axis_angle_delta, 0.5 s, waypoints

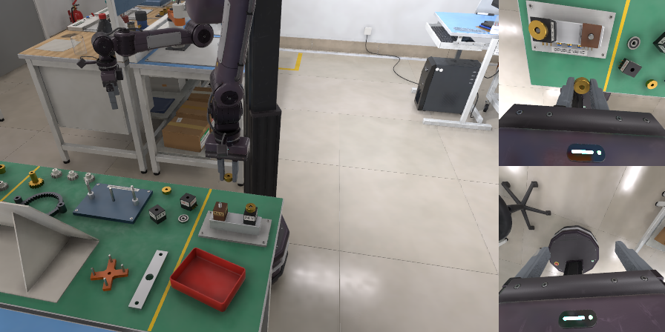R 427 -119 937, 0 0 -100, 0 -100 0, 110. L 98 436 930, 0 0 -100, 92 -39 0, 25. Base. Camera 233 1232 1560, -19 -78 -59, -97 23 1

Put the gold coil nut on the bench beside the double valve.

right position: 0.0 0.0 0.0
left position: -1.0 -1.1 -7.4; rotation: -0.09 -0.04 -0.99 0.5; gripper: 0.0
